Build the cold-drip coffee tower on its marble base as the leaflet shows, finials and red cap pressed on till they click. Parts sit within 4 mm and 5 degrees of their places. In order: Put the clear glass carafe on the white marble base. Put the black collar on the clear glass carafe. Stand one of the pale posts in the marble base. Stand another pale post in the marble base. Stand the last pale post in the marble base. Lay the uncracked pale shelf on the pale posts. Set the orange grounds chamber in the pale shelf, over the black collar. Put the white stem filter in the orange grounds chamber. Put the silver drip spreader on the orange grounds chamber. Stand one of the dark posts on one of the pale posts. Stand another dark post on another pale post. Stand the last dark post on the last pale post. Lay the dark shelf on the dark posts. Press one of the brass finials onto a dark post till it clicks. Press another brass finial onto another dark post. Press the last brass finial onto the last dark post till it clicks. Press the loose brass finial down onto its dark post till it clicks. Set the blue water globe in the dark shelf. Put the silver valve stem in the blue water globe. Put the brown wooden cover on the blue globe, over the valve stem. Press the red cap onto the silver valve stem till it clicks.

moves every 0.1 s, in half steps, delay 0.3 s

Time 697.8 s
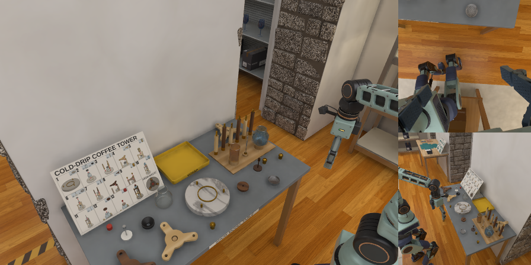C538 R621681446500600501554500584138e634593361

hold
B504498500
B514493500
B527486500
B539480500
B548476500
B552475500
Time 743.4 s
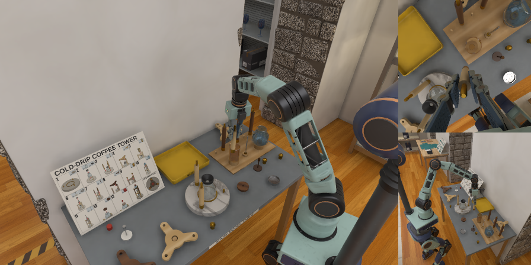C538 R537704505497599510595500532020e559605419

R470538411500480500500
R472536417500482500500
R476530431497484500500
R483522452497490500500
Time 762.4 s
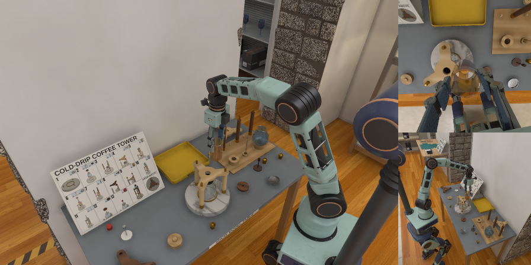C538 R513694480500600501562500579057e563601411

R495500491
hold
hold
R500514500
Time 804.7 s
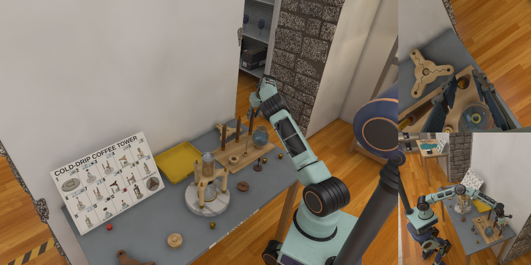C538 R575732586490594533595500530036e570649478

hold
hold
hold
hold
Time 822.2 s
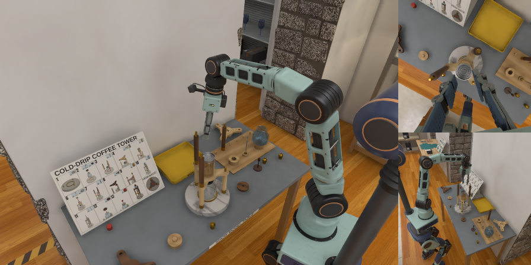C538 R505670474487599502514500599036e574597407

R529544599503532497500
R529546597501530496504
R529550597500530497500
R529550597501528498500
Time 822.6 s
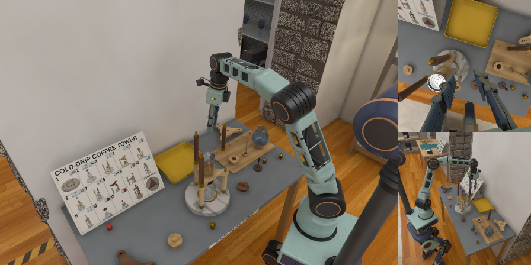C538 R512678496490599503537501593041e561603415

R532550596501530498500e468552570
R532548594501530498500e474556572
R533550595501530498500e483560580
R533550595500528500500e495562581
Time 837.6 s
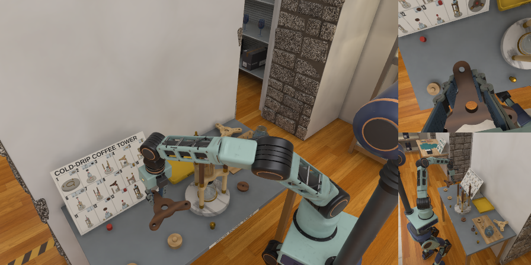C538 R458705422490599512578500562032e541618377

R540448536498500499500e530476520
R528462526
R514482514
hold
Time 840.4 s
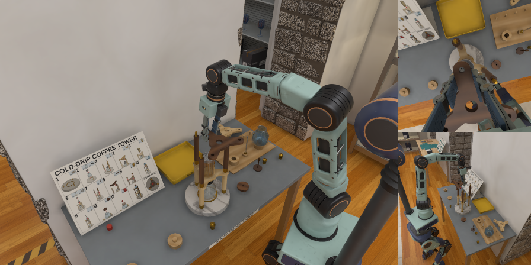C538 R506670469491599511578500562032e576596398

R482508522
R494512511
R497514503
R500516500
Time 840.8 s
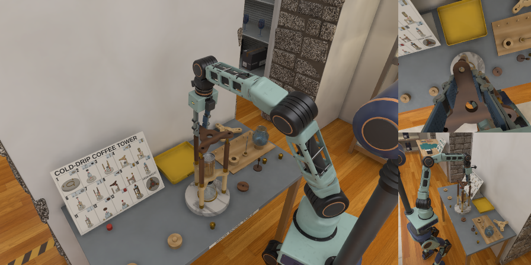C538 R498672479493599510578499563032e558603402

R500516500
R500516500
R500514500
R501514498
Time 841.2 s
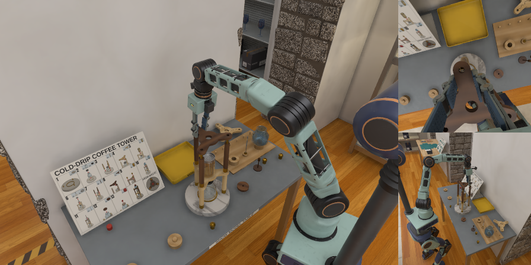C538 R498675479493599510578499563032e556604402

R500516500
R500516500
R500516500e491506495
R501516498
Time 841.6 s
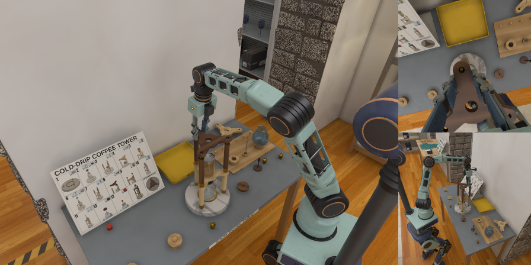C538 R498679479493599510578499563032e556604402

R500514500
R500508500
hold
hold
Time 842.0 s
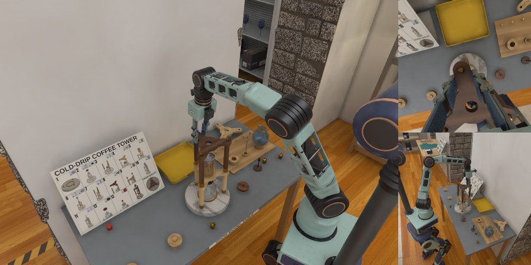C538 R498682479493599510578499563032e555605402

hold
R500502500501500498513
hold
hold
R500500500
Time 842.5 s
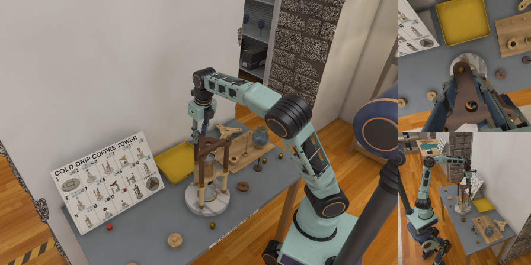C538 R498683479492599510578500563032e555605402

hold
hold
R500466500
R506436502
R534436515499502502500
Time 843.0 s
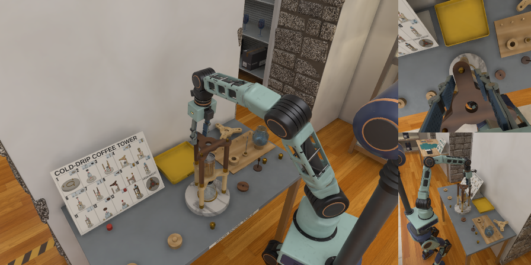C538 R498683479493599510578499563046e554605402

R565458531498504499503
R588486541498504499500
R594514544497504497500
R595534545497504497500e524490515
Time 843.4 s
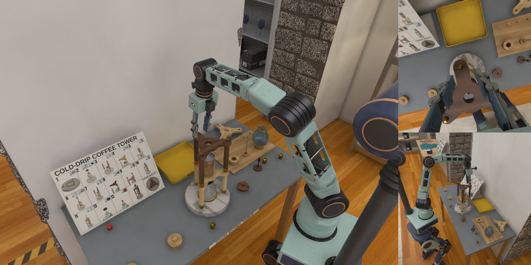C538 R500673480493599511578499562046e558603403

R592544545498504499500e516494516
R589550543498504499500e509498518
R588554541497506497504
R583560540497506497500
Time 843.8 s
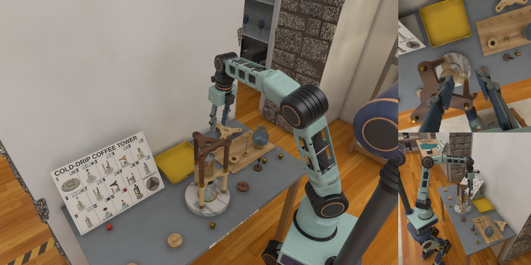C538 R520675490494599509580499560049e565600406

R579562539498506499503
R582566539500506497500
R582566539500504497500
R579566539497504497500
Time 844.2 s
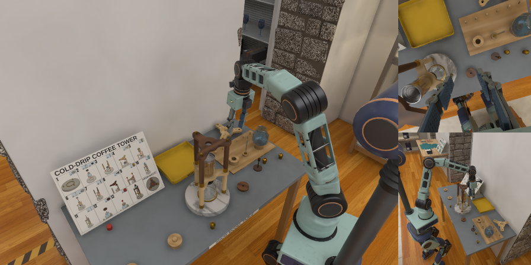C538 R539686499495600507582500557053e566600411

R581568541498506499503
R578568541498506499500e483526558
R578568538500504497500e483532564
R576568540500504497500e492534566
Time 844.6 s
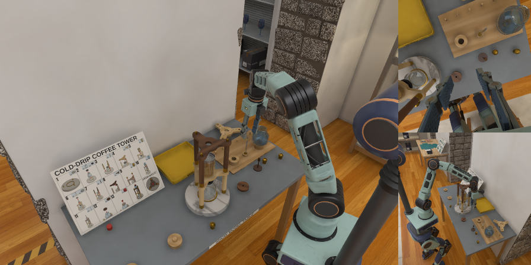C538 R557701508497600505584500554053e563603421

R578568541498504499500e500536572
R577566542498504499500
R577568542498506499503
R577570542
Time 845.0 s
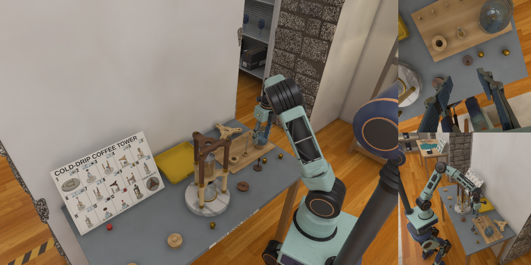C538 R574716517498600503586500551056e560610436

R577568542501504498500
R577568542500506497500
R571564540498506499500e526556566
R559552533e525550552
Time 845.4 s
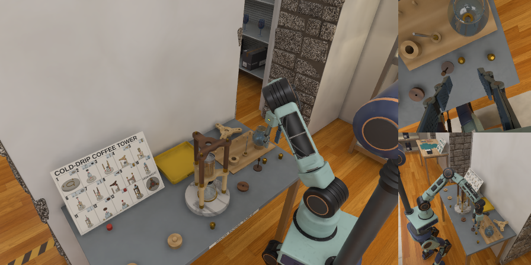C538 R591731526499600501588501548059e564620453

R542538524501502498500
R523518513
R506506505
hold
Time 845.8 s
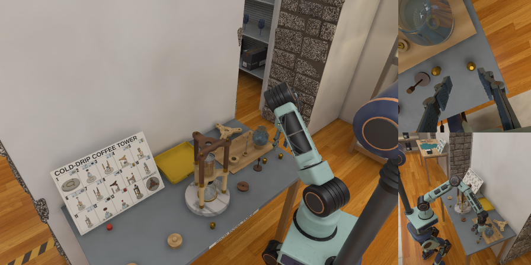C538 R606745534499600499589501545059e570631468

hold
hold
hold
R500516500500500500488
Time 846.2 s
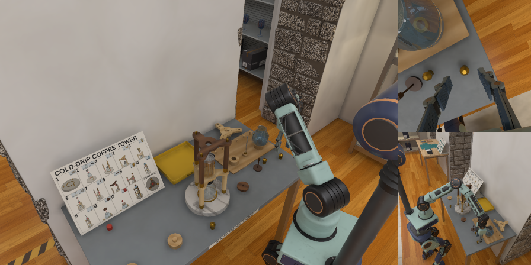C538 R609748536500600500590500544059e571634470

R500534500
R502546501
R502546501
R501544498
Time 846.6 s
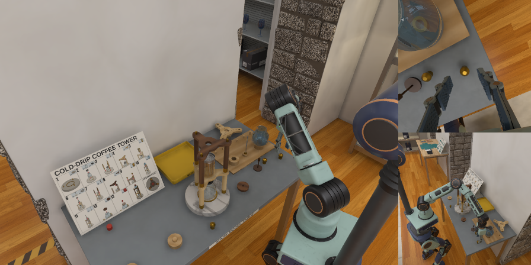C538 R609750536500600500590500544052e571634470

R500534500
R500518500
hold
R500500500
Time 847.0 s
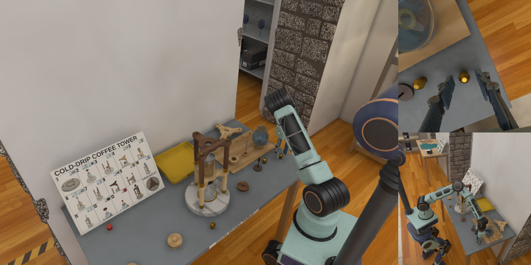C538 R609760536500600500590500545047e572639474

R500500500500500500467
hold
hold
hold
hold
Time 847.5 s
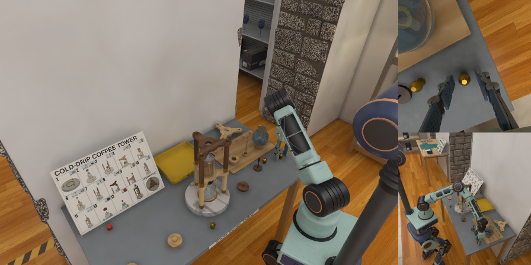C538 R609761536500600500590500545045e572640474

hold
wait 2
R498478499
R491456495
R470436489500498500500e476460467
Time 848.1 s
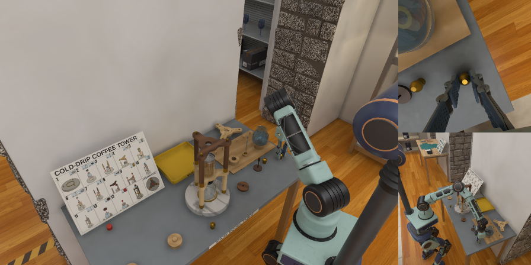C538 R609761536500600500590500545024e572640474

R450430479500496500500e464454455
R432430472500496500500
R426434467497494500500
R423438468497494500500
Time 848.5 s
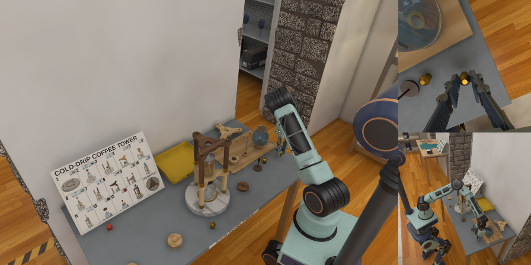C538 R606753535500600500589500545024e570635470

R420440468498494499500
R421440466498494499500
R421440466499494502500
R423440468499494502500e480472439
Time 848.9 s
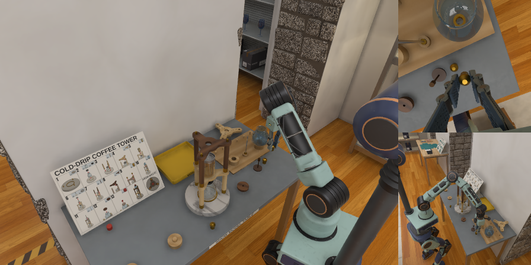C538 R590738528500600501587500548024e562624457

R421438466497494500500
R421438466498494499500
R421434466500494500500
R424436466499494502500
